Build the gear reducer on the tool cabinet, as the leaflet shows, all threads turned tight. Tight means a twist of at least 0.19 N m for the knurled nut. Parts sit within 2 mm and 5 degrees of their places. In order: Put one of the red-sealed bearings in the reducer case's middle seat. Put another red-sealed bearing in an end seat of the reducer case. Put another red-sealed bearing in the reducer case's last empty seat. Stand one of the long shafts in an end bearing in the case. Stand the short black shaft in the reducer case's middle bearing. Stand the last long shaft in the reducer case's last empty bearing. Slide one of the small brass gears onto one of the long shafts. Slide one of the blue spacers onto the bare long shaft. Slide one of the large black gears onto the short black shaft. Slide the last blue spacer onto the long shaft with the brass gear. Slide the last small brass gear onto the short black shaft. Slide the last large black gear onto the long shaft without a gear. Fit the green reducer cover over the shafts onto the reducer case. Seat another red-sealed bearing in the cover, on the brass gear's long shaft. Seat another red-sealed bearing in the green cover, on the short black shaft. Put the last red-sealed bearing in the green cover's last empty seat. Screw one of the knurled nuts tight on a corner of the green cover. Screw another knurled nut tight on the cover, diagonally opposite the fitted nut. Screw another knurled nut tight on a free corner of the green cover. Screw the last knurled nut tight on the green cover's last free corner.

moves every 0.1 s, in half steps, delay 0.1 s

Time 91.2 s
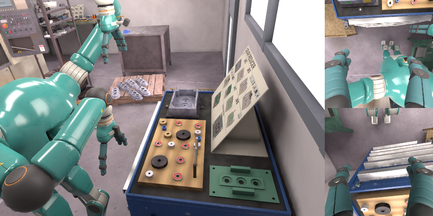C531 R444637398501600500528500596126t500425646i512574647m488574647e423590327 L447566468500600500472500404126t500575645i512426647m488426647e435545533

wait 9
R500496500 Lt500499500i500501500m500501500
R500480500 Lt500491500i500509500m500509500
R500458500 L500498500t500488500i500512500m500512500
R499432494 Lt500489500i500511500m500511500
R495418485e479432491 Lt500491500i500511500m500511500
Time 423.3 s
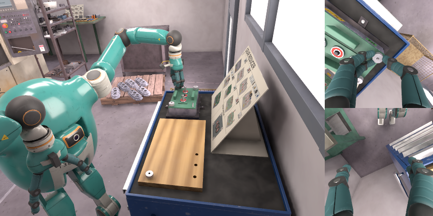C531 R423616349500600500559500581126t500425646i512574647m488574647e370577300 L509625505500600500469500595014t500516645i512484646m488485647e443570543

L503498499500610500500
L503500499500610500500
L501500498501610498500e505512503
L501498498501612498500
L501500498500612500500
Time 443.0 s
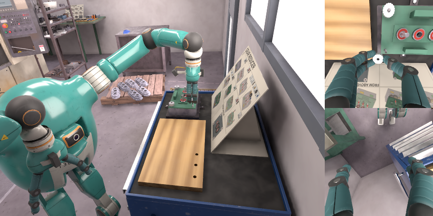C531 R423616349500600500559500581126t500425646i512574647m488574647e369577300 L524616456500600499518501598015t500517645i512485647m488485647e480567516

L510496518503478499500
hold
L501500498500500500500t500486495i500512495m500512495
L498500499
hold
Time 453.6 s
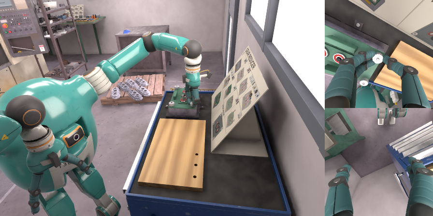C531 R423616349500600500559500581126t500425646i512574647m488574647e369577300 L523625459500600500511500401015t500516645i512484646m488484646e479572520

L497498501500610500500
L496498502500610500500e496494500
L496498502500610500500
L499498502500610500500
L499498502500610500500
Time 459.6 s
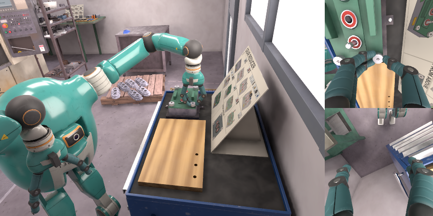C531 R423616349500600500559500581126t500425646i512574647m488574647e369577300 L524625459500600501591500458014t500516645i512485646m488484647e480572520

L496500495500610500500
L495498497500612500500
L495498497500612500500
L496498500500610500500
L496498500500610500500
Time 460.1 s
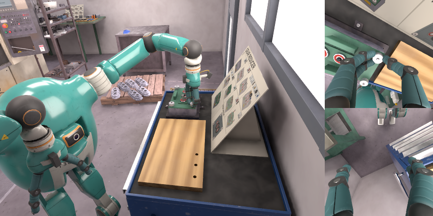C531 R423616349500600500559500581126t500425646i512574647m488574647e369577300 L524625459500600501511501401014t500516645i512485646m488484647e480572519

L496498500500610500500
L494498501500610500500
L496498502499612502500
L496498502499612502500e494494501
L496498502500610500500
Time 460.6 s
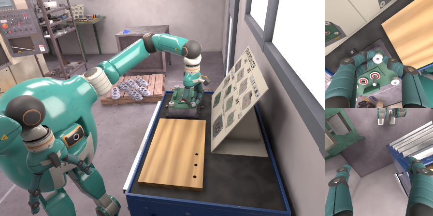C531 R423616349500600500559500581126t500425646i512574647m488574647e369577300 L523625459499600500421500439014t500516645i512485646m488484647e480573520

L498498503498610499500
L498498503500610500500
L499498502500610500500
L501498503500606500500t500488495i500508497m500511496
L501498503500590500500t500496499i500503499m500504499
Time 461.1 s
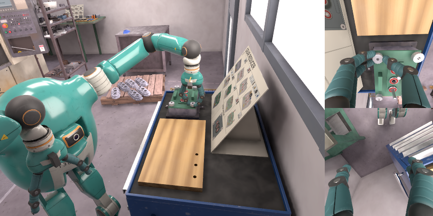C531 R423616349500600500559500581126t500425646i512574647m488574647e369577300 L523625459500600500407500536014t500516645i512485646m488484647e479572520

L502498501500564500500t500501500i500499500m500499500
L500498500500512500500t500502500i500498500m500498500
L498498499500462500500t500503500i500497500m500497500
L498500499500422500500t500503500i500496500m500496500
L500500500500400500500
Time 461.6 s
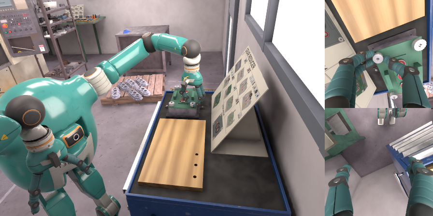C531 R423616349500600500559500581126t500425646i512574647m488574647e369577300 L523624459500600500413500550021t500519646i512482646m488481647e479573520

L501500498500392500500
L499500497500390500500t500501500
L499500497500390500500i500499500e499494497
L501500498499390502500
L501500498500390500500
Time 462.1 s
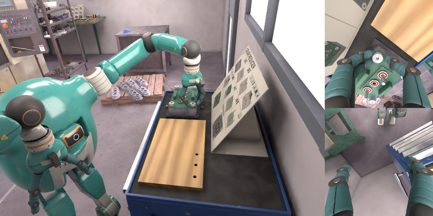C531 R423616349500600500559500581126t500425646i512574647m488574647e369577300 L523624459500600500412500453026t500522646i512479646m488478647e479572520

L501502498500390500500
L503500499500390500500t500501500
L503500499500390500500
L500500500500390500500
L500500500500390500500
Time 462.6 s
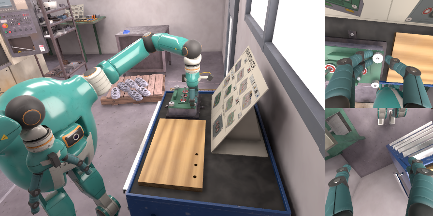C531 R423616349500600500559500581126t500425646i512574647m488574647e369577300 L523625458500600500495500400027t500523646i512479646m488478647e480572520

L502500501500390500500
L502500501500390500500e497492498
L502500501500390500500
L502498501500390500500
L501500503499390502500
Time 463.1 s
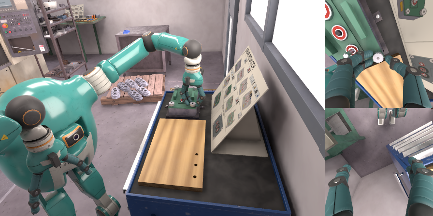C531 R423616349500600500559500581126t500425646i512574647m488574647e369577300 L524624459500600500583500444027t500523646i512479646m488478647e479571519

L502500501500390500500
L501500503500390500500
L499500502500390500500
L499500502500390500500
L499500502500390500500
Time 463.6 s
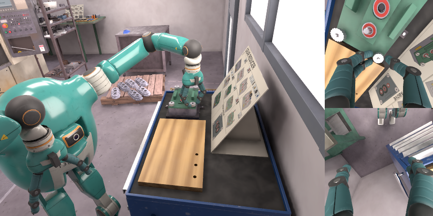C531 R423616349500600500559500581126t500425646i512574647m488574647e369577300 L524625459500600500591500542027t500523646i512479646m488478647e479572520

L499500502500390500500
L497500501499390502500
L497500501499390502500
L499500502500392500500t500495499i500504500m500506499
L500500500500410500500t500494499
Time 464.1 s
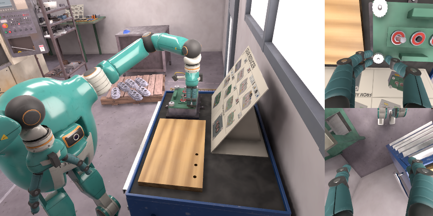C531 R423616349500600500559500581126t500425646i512574647m488574647e369577300 L523625460500600500512500599027t500523646i512479646m488478647e479572520

L498500499500432500500t500495500i500504500m500506499e498492496
L498500499500462500500t500496500i500505500m500505500
L498498499500488500500t500501500m500501500
Li500505500
Lt500496498i500502499m500504498
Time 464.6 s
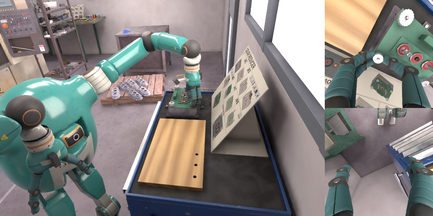C531 R423616349500600500559500581126t500425646i512574647m488574647e369577300 L523624459500600500470500595019t500519646i512484647m488482647e479571520

L500500500500504500500t500488496i500506498m500509497
L502500501500526500500t500486495i500508496m500511496
L502500501500552500500
L502500501500578500500t500488496i500509497
L503500499500598500500i500508497
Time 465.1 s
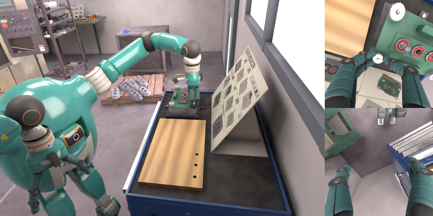C531 R423616349500600500559500581126t500425646i512574647m488574647e369577300 L523625460500600500497500600015t500517645i512485646m488483646e479571520

L503500499500608500500
L501500498500610500500
L501500498500610500500
L502500497500612500500
L500500496500612500500
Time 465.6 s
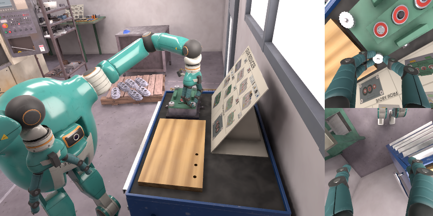C531 R423616349500600500559500581126t500425646i512574647m488574647e369577300 L524625460500600500582500557015t500517645i512485646m488484646e479572520

L499500497500610500500t500487495i500509497m500511496
L499500497500610500500t500486494i500510496m500512496
L498500496500610500500t500484493i500511496m500513495
L498498496500610500500t500483493m500514495e498494499
L498498496500612500500
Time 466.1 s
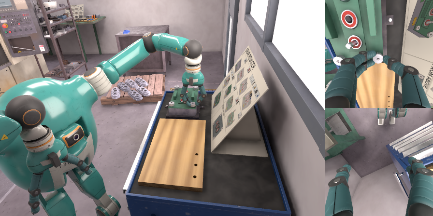C531 R423616349500600500559500581126t500425646i512574647m488574647e369577300 L524625459500600501591500459015t500517645i512486646m488484646e480572520

L496498495500612500500
L495500497500610500500
L495500497500610500500
L496498500500610500500
L496498500499610502500
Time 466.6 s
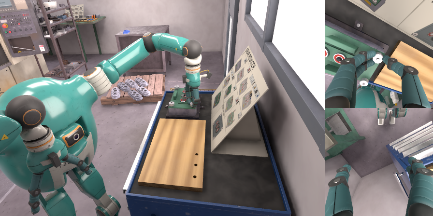C531 R423616349500600500559500581126t500425646i512574647m488574647e369577300 L524625459500600501512501401015t500516645i512485646m488484646e480572519

L494498501499612502500
L494498501500612500500
L494498501500610500500
L496498502500610500500
L496498502500610500500
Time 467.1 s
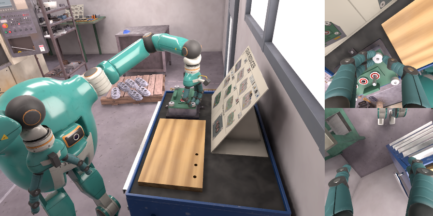C531 R423616349500600500559500581126t500425646i512574647m488574647e369577300 L523625459500600500421500439014t500516645i512485646m488484647e480573520

L498498503500610500500e494494501
L498498503500610500500
L498498503500610500500
L500500504500606500500t500490496i500508497m500510497
L501498503500590500500t500497499i500503499m500503499
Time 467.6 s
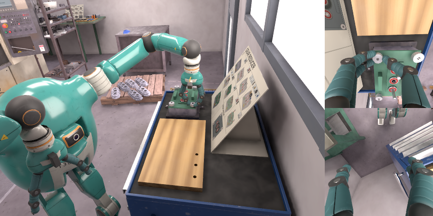C531 R423616349500600500559500581126t500425646i512574647m488574647e369577300 L523625459500600500407500536014t500516645i512485646m488483647e479572520

L501498503500564500500t500501500i500499500m500499500
L500500500500512500500t500502500i500498500m500498500
L500500500500462500500t500503500i500497500m500497500
L500500500500424500500t500503500i500496500m500496500
L500500500500400500500
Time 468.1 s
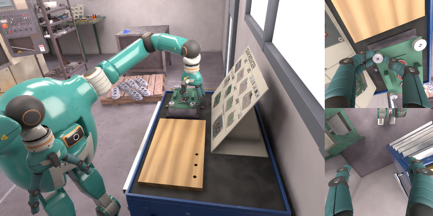C531 R423616349500600500559500581126t500425646i512574647m488574647e369577300 L523625459500600500413500550021t500519645i512482647m488480647e479572520

L499500497500392500500
L499500497500390500500t500501500m500500499
L499500497499390502500t500501500i500499500
L501500498500390500500t500501500e499494497
L501500498500390500500t500501500
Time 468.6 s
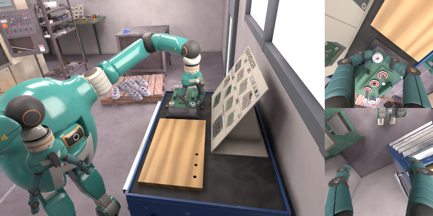C531 R423616349500600500559500581126t500425646i512574647m488574647e369577300 L523625459500600500412500453025t500522646i512479647m488479646e479573520

L501498498500390500500
L503500499500390500500
L503500499500390500500
L500500500500390500500
L500500500500390500500
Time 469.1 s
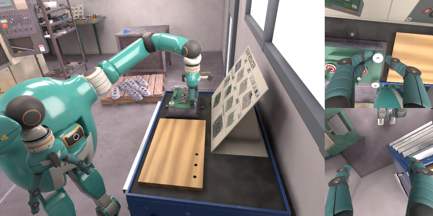C531 R423616349500600500559500581126t500425646i512574647m488574647e369577300 L523625459500600500494500400026t500522646i512479647m488479646e479572520

L502500501500390500500
L502500501500390500500
L502500501500390500500e499496497
L502500501500390500500
L502500501500390500500
